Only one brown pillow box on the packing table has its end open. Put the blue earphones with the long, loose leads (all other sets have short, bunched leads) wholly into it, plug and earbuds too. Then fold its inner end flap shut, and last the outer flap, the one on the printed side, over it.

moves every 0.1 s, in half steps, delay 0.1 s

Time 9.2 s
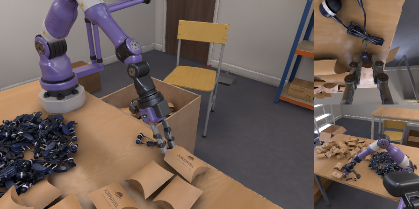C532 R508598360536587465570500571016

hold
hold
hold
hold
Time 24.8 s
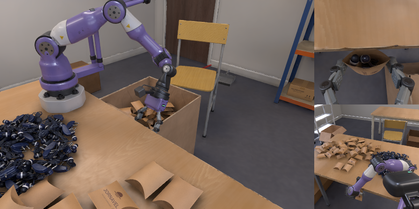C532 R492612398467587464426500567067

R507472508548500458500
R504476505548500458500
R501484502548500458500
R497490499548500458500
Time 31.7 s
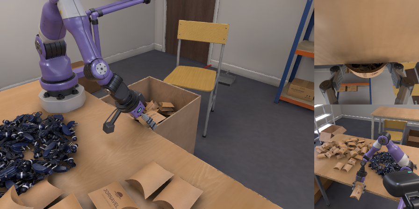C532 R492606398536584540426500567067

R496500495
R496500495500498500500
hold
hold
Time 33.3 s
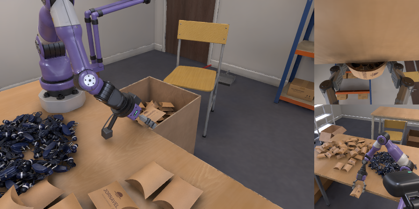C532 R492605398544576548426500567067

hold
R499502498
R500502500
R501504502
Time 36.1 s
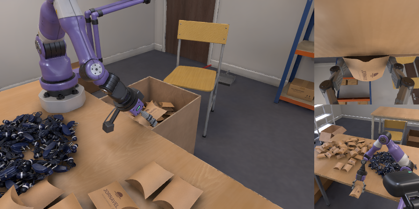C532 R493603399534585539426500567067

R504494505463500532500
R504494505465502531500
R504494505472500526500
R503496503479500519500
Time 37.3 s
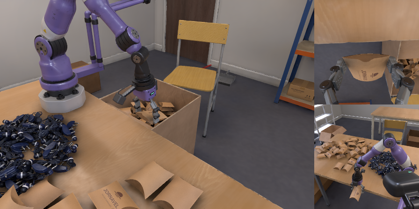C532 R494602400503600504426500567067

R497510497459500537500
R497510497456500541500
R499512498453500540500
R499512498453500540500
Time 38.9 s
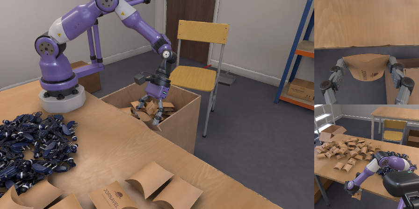C532 R493602399474592470426501567067

R502470506558500450500
R505472502556502450500
R507476497553506454500
R515480479540520461500
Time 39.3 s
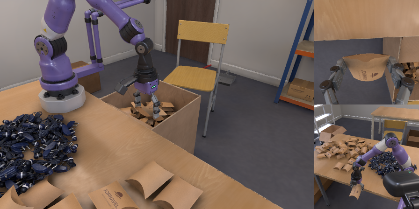C532 R494596399510599511428500569067

R524486456525538471500
R532492438514552482500
R536494428506562489500
R539496425503566492500
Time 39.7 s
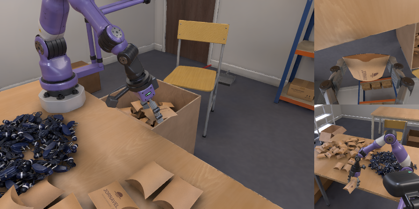C532 R500593387532594515458499591067

R542496426502566493500
R542496426499566492500
R543496428497566493500
R538502432498570494500
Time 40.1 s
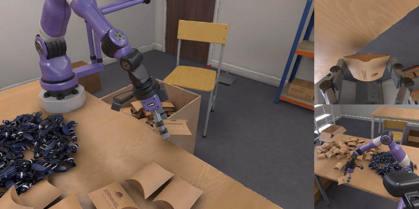C532 R509592370541591498508499600067

R530508439498572494500
R522516446497572497500
R516520453497574499500
R511522461498564501500
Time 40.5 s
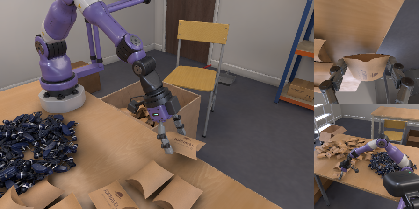C532 R515595358535590475559499580067

R508524471498546501500
R505522485498528501500
R502516495498512501510
R502510499
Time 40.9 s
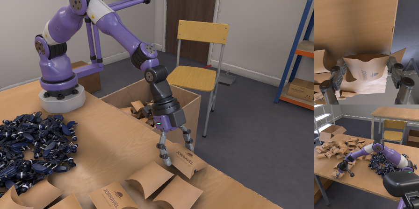C532 R516600353528590467577500564067

hold
hold
hold
hold
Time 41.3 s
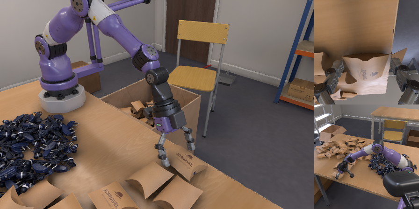C532 R516600353528590467577500564077

R500484500
R500468500500500500497
R499456503500506496500
R496452506503516490487
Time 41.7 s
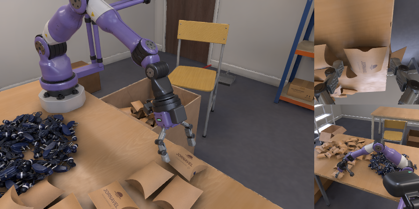C532 R516594354528590466578499563077

R492464512505538479500
R489482515508558465480
R486494518510568455500
R483498522513572450484
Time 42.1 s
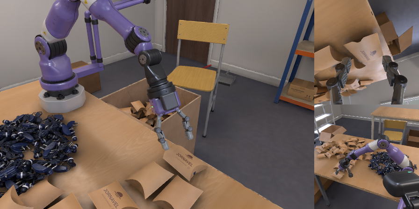C532 R513589357535584459593475528052

R483500522515572445500
R482500520518570441485
R482500520522566440500
R484502519522562440491
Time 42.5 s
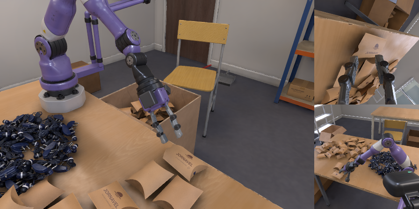C532 R509589361545572447573437476028

R489510515519550450500
R493520509515536462500
R497524503509520479500
R502522499503506492500
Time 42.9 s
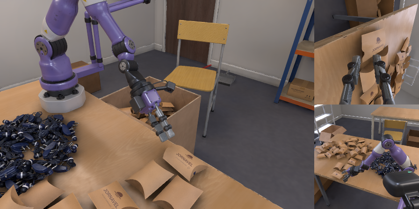C532 R507592364549565441542424451022

hold
R500504500
hold
hold
R504502494
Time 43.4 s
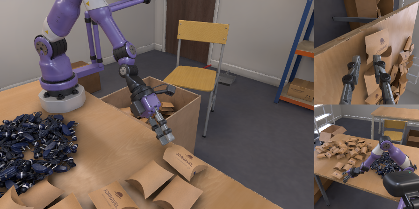C532 R508594364550564442541423451022

R508504488
R512508482
R515510479
R515510479
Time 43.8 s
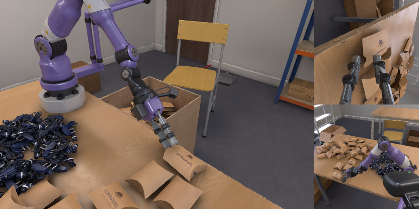C532 R510596360549564442542423451022

R512508482
R508506488
R506504493
R503502497
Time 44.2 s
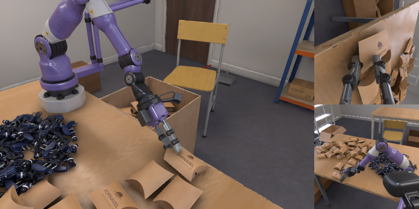C532 R512597357549564442542424451022

hold
hold
R500500500500500500495
R502500499
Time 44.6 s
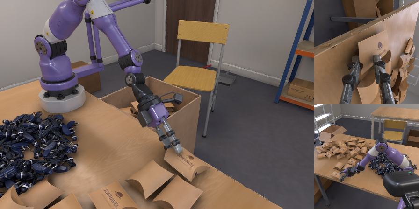C532 R513597357549564442542423451022

hold
hold
R500500500500500500495
hold
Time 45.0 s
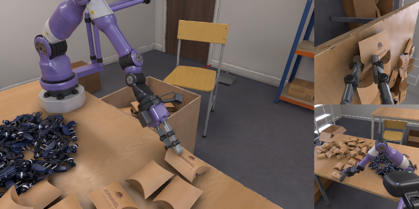C532 R513597357550564441541423451014

R499500498
R501500497
hold
hold
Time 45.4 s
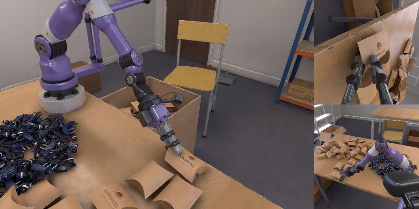C532 R513597356550564441541423451013

R500500500
hold
hold
hold
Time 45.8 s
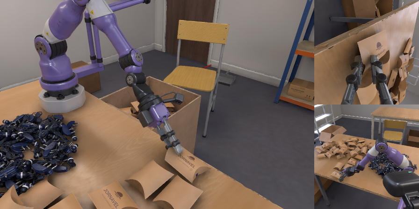C532 R513597356550564442541423451013

R500502500500500500496
hold
hold
hold
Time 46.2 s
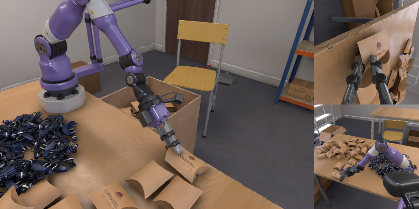C532 R513597356550564441541423451010

R500504500501500502497
hold
R500502500
R502502499
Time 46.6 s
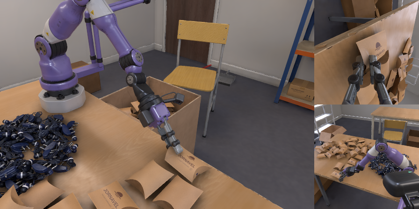C532 R513596356550564441541423451008

R501500497
hold
hold
hold
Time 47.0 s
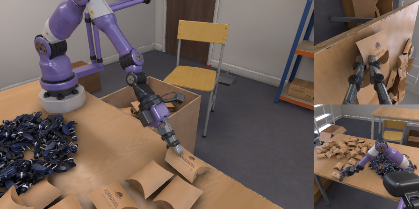C532 R513596356549564441542423451007

hold
hold
hold
hold
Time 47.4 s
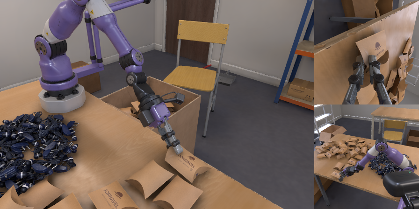C532 R513596356549564441542423451007

R500502500500500500496
hold
R500502500502500499512
hold
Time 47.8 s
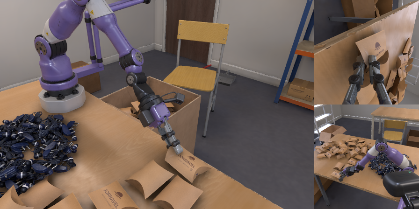C532 R513596356550564441541423451004

hold
hold
R502500499
hold
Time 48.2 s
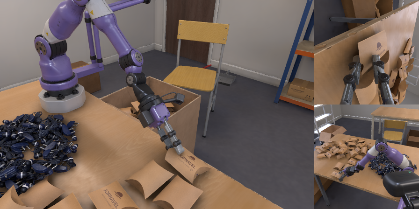C532 R513597356550564442541423451019

hold
R502500499
R503502497
R503504497
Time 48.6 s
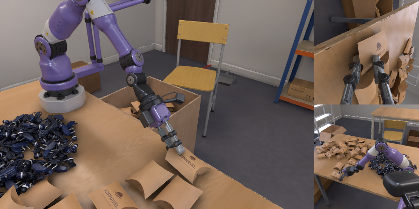C532 R514597355550564442541424451019

R501506497
hold
R500504500
hold
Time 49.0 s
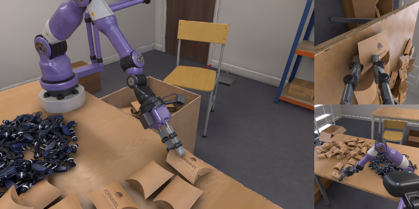C532 R514597355550564442541423451019

hold
hold
R500502500497500499495
R500504500494500496490
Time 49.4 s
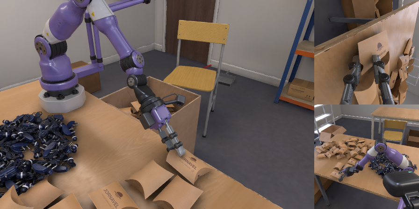C532 R514597355550563441541423452019

R502504499491500493491
R502504499490500491500
R498506501491500493497
R500506500491500493500
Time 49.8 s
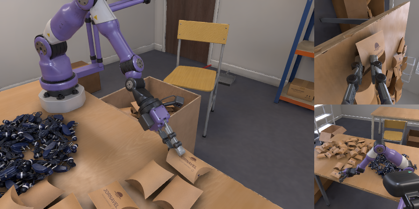C532 R514597355554555436535416458011

R500504500493500494496
R500504500497500497500
R502502499497500499500
hold
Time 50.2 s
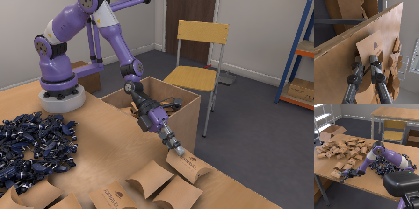C532 R514597355556550434532413462010

hold
hold
hold
hold
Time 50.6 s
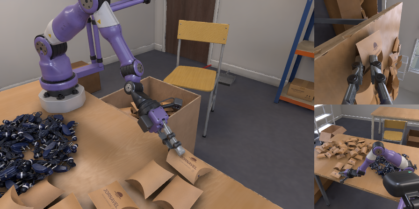C532 R515597355556550434532413462010

hold
hold
hold
hold
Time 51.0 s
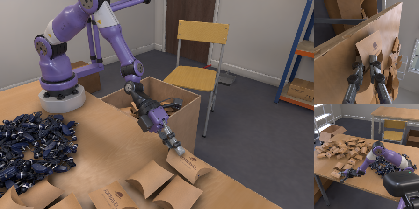C532 R515597355556550434532413462009

hold
hold
hold
R500500500500500500500
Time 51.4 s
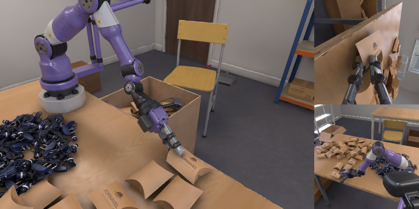C532 R515597355556550434532413462008

hold
hold
hold
R500500500
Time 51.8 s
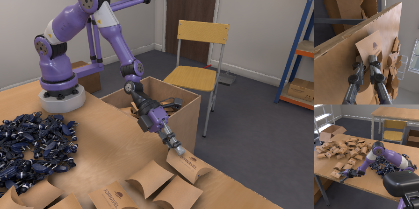C532 R515597355556549434532413462008

hold
hold
hold
hold
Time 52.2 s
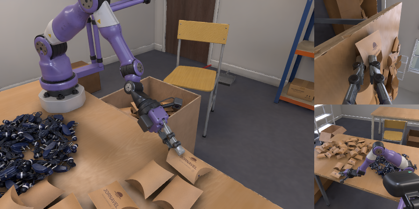C532 R514597355556549434532413462007

R500500500500500500515
hold
hold
hold
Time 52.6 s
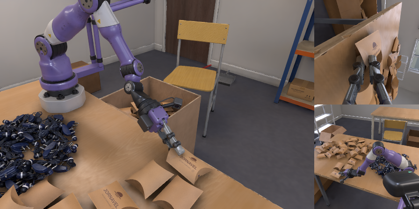C532 R514597355556549434532413462013

hold
hold
R499500503
R494498507503500503500
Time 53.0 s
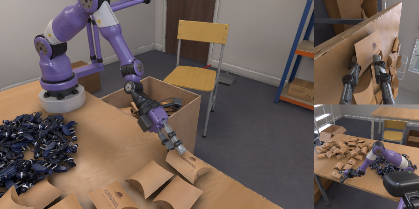C532 R514597355556550434532413462022

R488494513508500505500
R483488522509500507500
R483484522509500507500
R486488518507500508500
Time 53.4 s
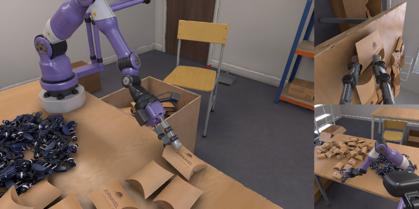C532 R511594359554556437536417457022

R490492513504500505500
hold
hold
hold
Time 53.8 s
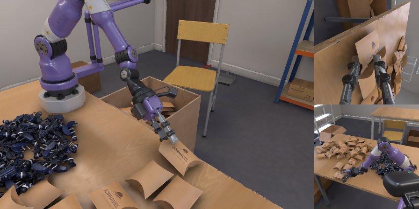C532 R510593361552559438538419455022

R498506501494500496500
R495510504487500490500
R491514510481502484500
R487516516478502481500
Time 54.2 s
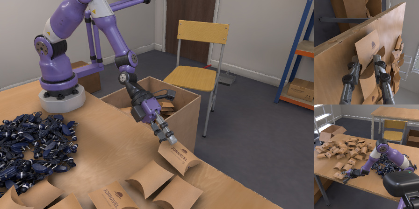C532 R509595361556549433531413462022

R483510524483500483500
R480502527487498490500
R481500522491500493500
R485500517493500494500
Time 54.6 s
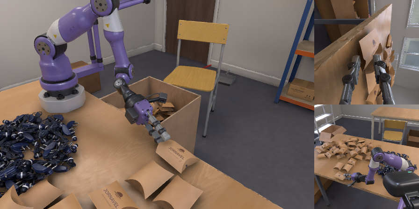C532 R505597367560536429523407472022

R491500510
hold
hold
hold
R500500500493496509500
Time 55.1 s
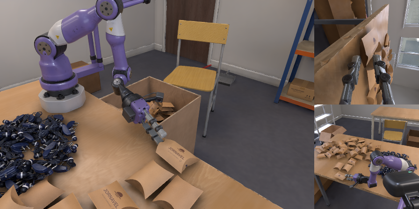C532 R503597368561534428522406474022

R501498502485490521500
R499496503476486533500
R497496503471482541500
R499498503473482536500
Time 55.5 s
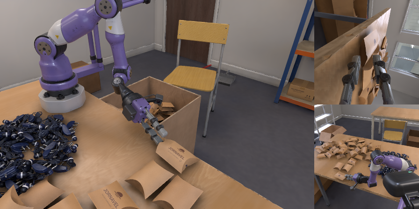C532 R503596369560536429541410489022

R499500503482486526500
R500498500491494514500
R500498500
R500500500
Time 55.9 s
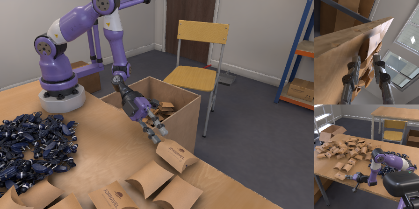C532 R503596369560538429556418504022

hold
R500500500502500499504
R499492498511502502500
R500480496526506505511
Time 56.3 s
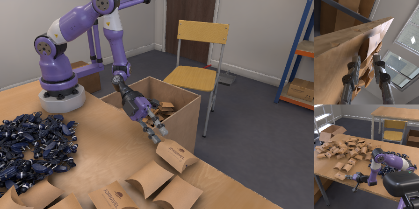C532 R503595369559541430557418500022

R502470493540512508500
R505466492552514512517
R512474487557514514500
R520486479556516517506
